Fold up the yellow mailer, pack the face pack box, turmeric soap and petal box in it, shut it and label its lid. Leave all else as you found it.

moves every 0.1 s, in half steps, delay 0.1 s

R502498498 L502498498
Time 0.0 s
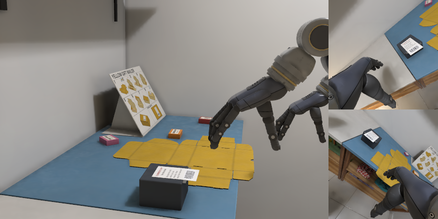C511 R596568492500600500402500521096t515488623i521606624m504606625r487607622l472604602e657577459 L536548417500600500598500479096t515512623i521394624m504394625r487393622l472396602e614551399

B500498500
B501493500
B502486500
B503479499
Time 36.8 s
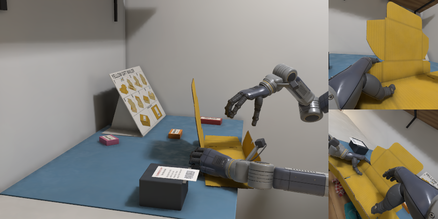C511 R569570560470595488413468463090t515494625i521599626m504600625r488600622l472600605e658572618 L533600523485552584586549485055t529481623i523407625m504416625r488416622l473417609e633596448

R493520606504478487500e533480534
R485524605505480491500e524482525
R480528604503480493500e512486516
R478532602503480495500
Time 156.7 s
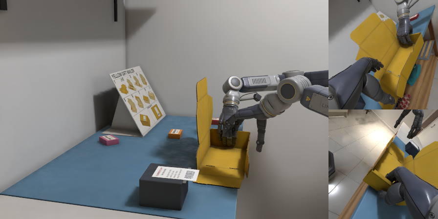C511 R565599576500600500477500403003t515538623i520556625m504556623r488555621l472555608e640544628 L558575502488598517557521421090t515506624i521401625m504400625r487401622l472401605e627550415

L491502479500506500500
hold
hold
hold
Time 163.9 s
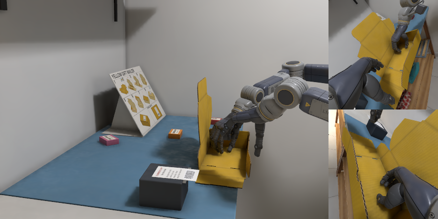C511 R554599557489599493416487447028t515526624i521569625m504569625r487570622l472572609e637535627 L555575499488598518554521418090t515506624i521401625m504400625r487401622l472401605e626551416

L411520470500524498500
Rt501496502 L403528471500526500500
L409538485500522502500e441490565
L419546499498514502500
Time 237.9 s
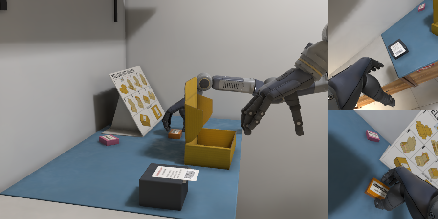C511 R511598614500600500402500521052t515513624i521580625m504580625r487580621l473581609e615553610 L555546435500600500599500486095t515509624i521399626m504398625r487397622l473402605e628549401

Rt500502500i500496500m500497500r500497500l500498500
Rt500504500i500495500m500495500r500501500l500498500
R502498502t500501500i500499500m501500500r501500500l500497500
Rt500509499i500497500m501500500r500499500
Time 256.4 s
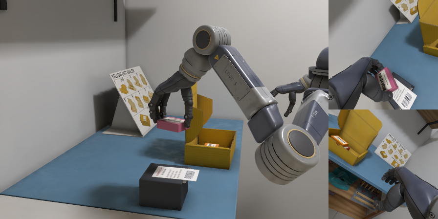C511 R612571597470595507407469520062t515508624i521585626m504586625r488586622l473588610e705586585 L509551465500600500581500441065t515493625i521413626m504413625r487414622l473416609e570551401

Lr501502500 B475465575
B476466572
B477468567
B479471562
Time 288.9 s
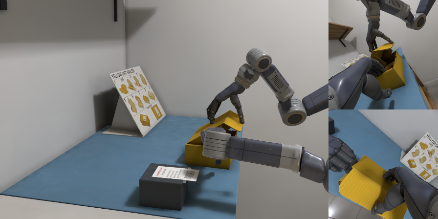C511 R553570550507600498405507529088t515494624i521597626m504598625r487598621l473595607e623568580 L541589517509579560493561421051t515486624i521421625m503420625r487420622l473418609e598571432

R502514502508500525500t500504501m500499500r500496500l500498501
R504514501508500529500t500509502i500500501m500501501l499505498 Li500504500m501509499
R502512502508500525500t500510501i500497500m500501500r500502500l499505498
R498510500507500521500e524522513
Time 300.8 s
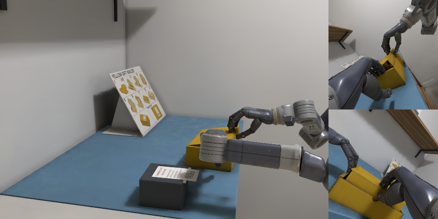C511 R559579542441578521427438527016t515531624i521562625m504564625r487560621l473560609e648592583 L540588511512579561489562422051t515486624i521421626m504420625r487420622l473418609e597570431

R489494508499500490500
R489490508496500488500
R489484506494500489500t500508498i500499500
R489480506494500487500 Li500500499m500516498
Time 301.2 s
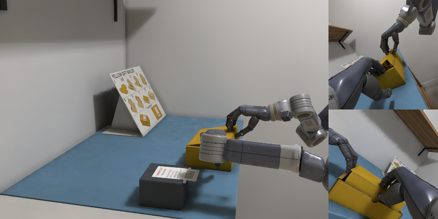C511 R558578543448583519422445528015t514531625i521561625m504562624r487560621l473560609e643589583 L540588511512579561488562422051t515486624i521420626m504420625r487420622l473418609e597570431

R490478503496500484500t502509498i500498499m500499500l500499500
R491476505496500484500
R490478503494500487500 Lm500517497
R492488503497500492500
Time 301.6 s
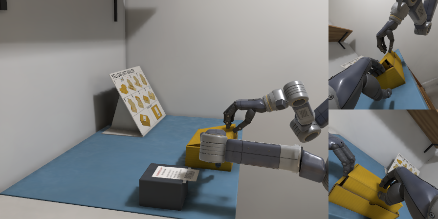C511 R556573544458589515416455530009t515535624i521559624m504561624r487560621l473560609e636584582 L540588511512579561488562422051t515486624i521421625m504419626r487420622l473418609e597570431

Li500500501
Rt500502499i500499500m500499500l500499500
Rt500503499 L500500502500500500500m501518496
Rt500503499i500498500m500498500
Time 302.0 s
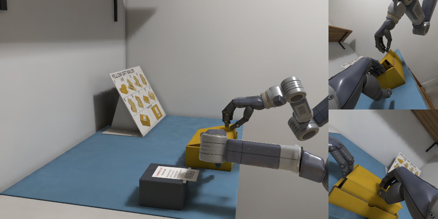C511 R556573544459590515415456530004t516540622i521558624m504561624r487560621l473559609e636583582 L540588512512578562488563423049t515486624i521420626m504423625r487420622l473418609e597570432

Rt500504499i500498500
Rt501504499i500497500m500498500r501499500 L504498499m500493502
Rt501505498i500497499l499499500 Lm500487503
Rt499492503i500502501m500500501r500499500l499498500 Lm499486503
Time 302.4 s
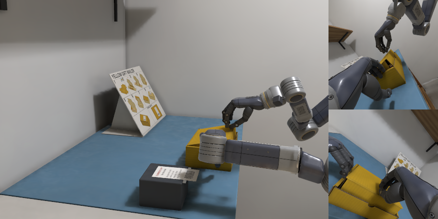C511 R556573544459590515415456530000t516544621i521556624m504559624r488559621l473558609e635583582 L540588511512578561488562422046t515486624i521420626m504429624r487420622l473418609e597570431

Rt499495503i500499501m500497501r500496500l500495500
Rm500496501l500495500 Lm499493501
R502498502t500502501i500496500m500495500r500496500
R502494502500500502500t500504500i500495500m500494499r500496500 Lm500496500
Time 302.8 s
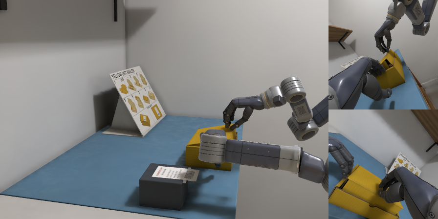C511 R555573544459590515415456530001t515539624i521555625m504555626r488555621l472553609e635583582 L540588511512579561488562422050t515486624i521420626m504421625r487420622l473418609e597570431

Rm500497500r500496500 Lm500499500
Rt501514495i500492497m500496498
Rt503527487i499485493m501493496
Rt504529485i499484492m501492496 Lm500501500
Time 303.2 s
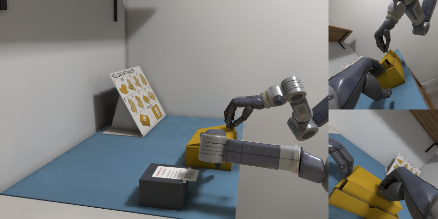C511 R555572544458590515416456530000t514545623i522552625m504551624r488551621l472553609e635583582 L540588511512579561488562422051t515486624i521420626m504420625r487420622l473418609e597570431

Rt503519492i498489495m501495498
R502504502t502508496i500493497m500497499
R502508502t502499499i504497499m499500500
R502510500t501498500i502498500 Lm501501500
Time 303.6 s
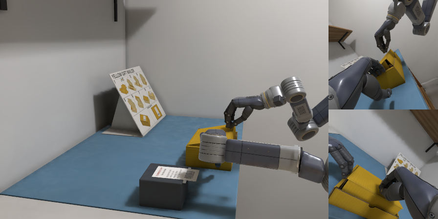C511 R555573544458590515416456530000t514545623i521553625m504551625r488551621l472553609e636583582 L540588511512579561488562422051t515486624i521420626m504420625r487420622l473418609e597570431

R502510500
R502512502
R502512502t501503499i500497499m500499500 Lm500502500
R502512500t502515493i499490495m501495498 Lm500501500
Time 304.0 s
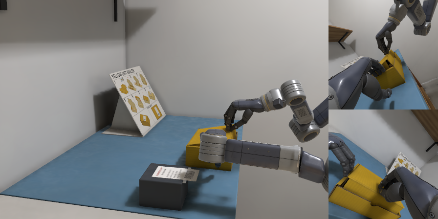C511 R555576544458590515416455530000t514544623i522553626m503551625r488551621l472553609e637585582 L540588511512579561488562422051t515486624i521420626m504420625r487420622l473418609e597570431

R502512500t504527486i498484492m501492496
R502510502t503523487i498486493
R502510502t502513493i498491496m501496498r500496500l500497500
R504510501t501502498i497497499m501498499l500496500 Lm499501500
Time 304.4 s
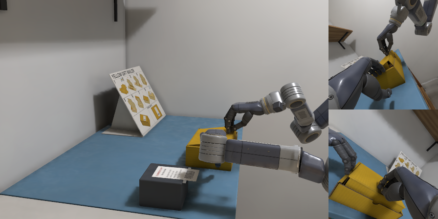C511 R556578544458590515416455530000t514550620i524551625m503550624r488550621l472552609e639586582 L540588511512579561488562422050t515486624i521420626m504421625r487420622l473418609e597570431

R504510501t500493502i499501501m501501501
R502510500t499493502i499501501m500501501 Lm500499500
R502510500
R502510500
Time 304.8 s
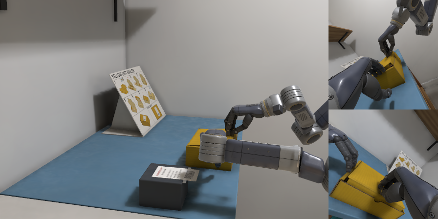C511 R556580544458590515416456530000t514546621i523553626m504550625r488547621l472549609e640587582 L540588511512579561488562422050t515486624i521420626m504421625r487420622l473418609e597570431

R502510502
R502510502
R502510502r500504500l500504500
R502510502
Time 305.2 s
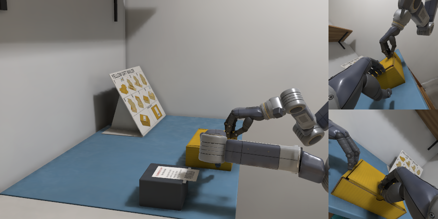C511 R556583544458590515416456530000t514546621i522554626m504549625r488548621l472550609e642588582 L540588511512579561488562422050t515486624i521420626m504421625r487420622l473418609e597570431

R502510502
hold
hold
R506478499 L503476495t500498500i500502500m500502500r500502500l500501500
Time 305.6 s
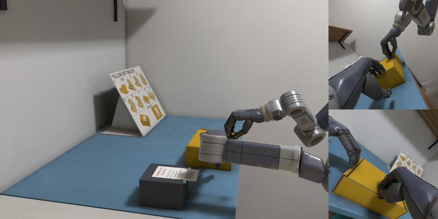C511 R556584544458590515416456530000t514546621i522554626m504549625r488551621l472553609e643589582 L540588511512579561488562422050t515486624i521420626m504421625r487420622l473418609e597570431

R510456499t499493501i500502500m499505501r499503501l499503500e474480504 L505454489t500490500i500506500m500510500r500505500l500509500
R512446502t499482503i501513502m499515502r500509501l499509501e473476508 L507446481498496500500t500495500m500505500r500505500l500510500
R516452512500496500500t499474502i501522502m499520502r500520501l499519501 L512448472496490499500t500495500i500507500m500505500r500506500l500504500
R523468537499488496500t500478501i500518500m500519500l501519500 L516460459490472497500t500496500i500506500m500503500r500506500l500502500e538504440
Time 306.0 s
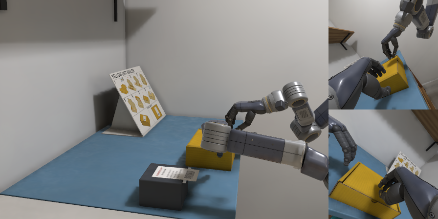C511 R558574545458590515415456529019t513530623i523565628m503563627r487561622l471562610e638585583 L541578507510580560491560421038t515480625i521427626m504427625r487426622l473427609e599568426

R534484566499480494500t501487500i499511498m501512499r500510499l501513499 L519474451485452496500t501493499i500505499e562514423
R543492591499472494500t501496500i499503498r500507499l501507499 L523480448483444496500t500498500i500502500e572512423
R547494604499468492500i499501499 L523480448481444497500e567500430
R548494610499466490500 L521478447481442497500t500501500e559484435
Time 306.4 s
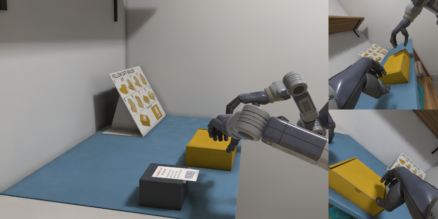C511 R567572563461592506409460512042t514517623i522575626m504575626r488574622l473576609e653589595 L544573495490587548526549417030t515476624i521431626m504430625r487430622l473428609e614570409

R546496611499466490500t500501501r500501500 L520478445481442497500
R546498609499466490500 L520478445481444497500
R543498603499468492500 L519478449483448496500
R536496586499472494500t501501500i499499499 L513484464487462496500
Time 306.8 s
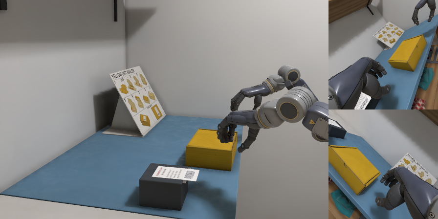C511 R576571587467594496406467488041t514518624i522575626m504575626r488575622l473577609e668589603 L548569482475593528561538430030t515476624i521431626m504430625r487430622l473428609e624563397

R529496563499478494500 L507492481493478497500
R517496534499488496500m500499500 L503496492498490498500
R505498509
hold
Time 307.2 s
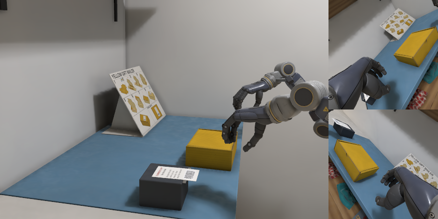C511 R580571595470595493407469479040t515519624i521574625m504574626r488575622l473577609e671587607 L548568479474594523568535436030t515476624i521431626m504430625r487430622l473428609e625561395

hold
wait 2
L502500500
R502500498 L502502500e498496500
Le498492498
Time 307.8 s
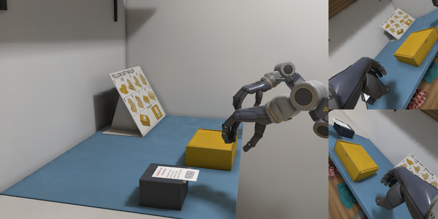C511 R580571595470595493407469479040t515519624i521574625m504574626r488575622l473577609e671587606 L548568479474594523568534435030t515476624i521431626m504430625r487430622l473428609e625560395

hold
hold
B500499501
B497495510
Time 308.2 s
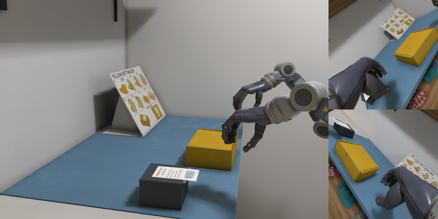C511 R580571595470595493407469479040t515519624i521574625m504574626r488575622l473577609e671587607 L548568479474594523568534435030t515476624i521431626m504430625r487430622l473428609e625560395

B492486526
R506498501 B487477543
B484471555
B482468560
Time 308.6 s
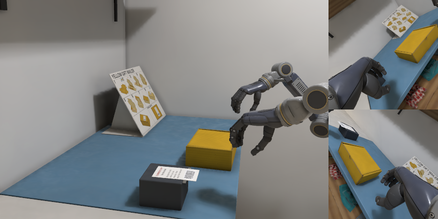C511 R577571589471595490410469470040t515519624i521574625m504574626r488575622l473577609e666587611 L557569471472594520574534442030t515476624i521431626m504430625r487430622l473428609e646560395

B483469558
B485474549
B490482535
B495491518
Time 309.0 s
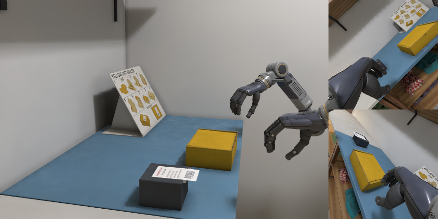C511 R575571581473595485416469456040t515519624i521574625m504574626r488575622l473577609e659587616 L574568461469594515583535455030t515476624i521431626m504430625r487430622l473428609e671560400

hold
hold
hold
hold
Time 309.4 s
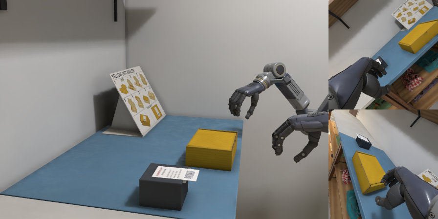C511 R574571580473595485417469454040t515519624i521574625m504574626r488575622l473577609e658587616 L575569459469594515583534457030t515476624i521431626m504430625r487430622l473428609e672560400

hold
hold
hold
hold
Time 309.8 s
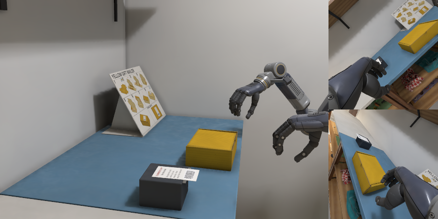C511 R574571580473595485417469454040t515519624i521574625m504574626r488575622l473577609e658587616 L576568460469594515583534457030t515476624i521431626m504430625r487430622l473428609e673560400

Le497510505
Le487540522
L502498502e479566539
Le475570548
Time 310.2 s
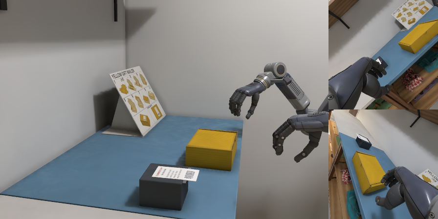C511 R574571580473595485417469454040t515519624i521574625m504574626r488575622l473577609e658587616 L576568460469594515583535457030t515476624i521431626m504430625r487430622l473428609e670568405

Le473566550
Le471560553
Le471552555
Le472546557
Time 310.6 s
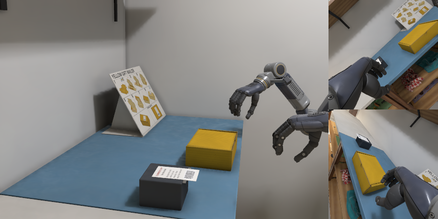C511 R574571580473595485417469454040t515519624i521574625m504574626r488575622l473577609e658587616 L576568460469594515583535457030t515476624i521431626m504430625r487430622l473428609e665582416

Le472540557
Le472534557
Le474528556
Le477522550
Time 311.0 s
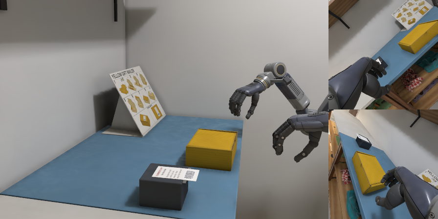C511 R574571580473595485417469454040t515519624i521574625m504574626r488575622l473577609e658587616 L576568460469594515583535457030t515476624i521431626m504430625r487430622l473428609e659590429

hold
hold
hold
R471498506507486489500 L472504500500492500500
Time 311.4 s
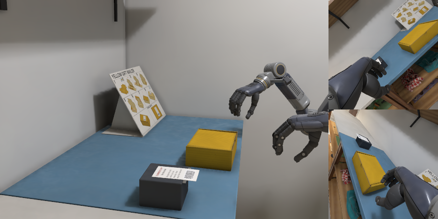C511 R574571580473595485417469454040t515519624i521574625m504574626r488575622l473577609e658587616 L576568460469594515583534457030t515476624i521431626m504430625r487430622l473428609e657591432

R437498511515472480500 L439510501500482498500
R421498513519468475500 L419514501502478498500
R419498514518466473500 L413516500502476500500
R425494513517468475500 L417516500501476506500
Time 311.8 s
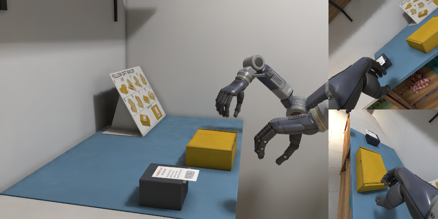C511 R559571583495600493427491432040t515519624i521574625m504574626r488575622l473577609e639568621 L559572460469594511590533470030t515476624i521431626m504430625r487430622l473428609e650588434

R433494512517470477500 L425520501502480514500
R445496510514476482500 L436524501506486525500
R467498507509486491500 L450526503510494543500
R488498504503494495500 L466526503514500555500
